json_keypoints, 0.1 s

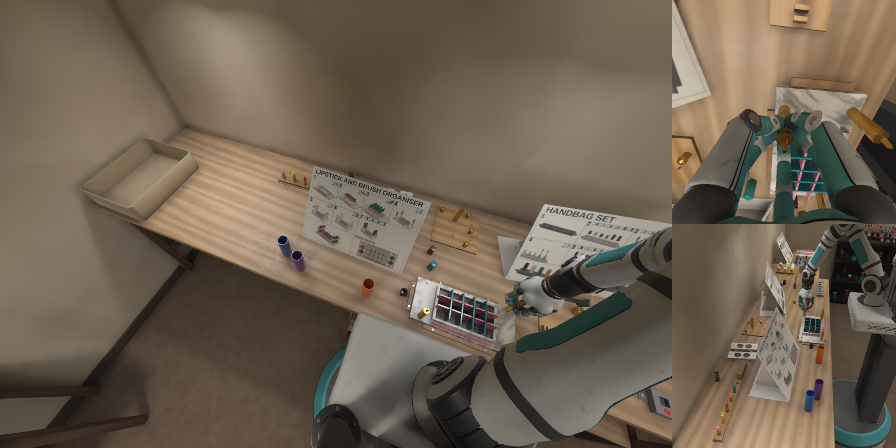R 419 -246 890, 0 0 -100, -65 76 0, 14, tips 0 -13 146, 13 -4 146, 9 13 146, -9 13 146, -14 -4 146. Base. Camera 8 211 1676, 52 20 -83, 36 -93 0
{"arm": {"points": [419.4, -246.2, 1009.7, 430.2, -258.9, 889.7, 408.0, -233.3, 889.8], "thumb": [0.0, -13.4, 145.9], "index": [13.4, -4.4, 146.2], "middle": [9.0, 12.6, 145.5], "ring": [-9.3, 12.9, 146.1], "little": [-13.7, -4.5, 146.1]}, "base": [0.0, 0.0, 0.000]}

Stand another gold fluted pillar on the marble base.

{"arm": {"points": [419.4, -246.7, 1001.9, 425.9, -254.3, 881.9, 412.6, -238.9, 881.9], "thumb": [0.0, 6.4, 132.8], "index": [-14.3, 4.4, 125.2], "middle": [-7.1, -9.3, 125.9], "ring": [6.1, -11.9, 126.1], "little": [13.3, 5.5, 125.2]}, "base": [-0.2, -0.1, 0.000]}
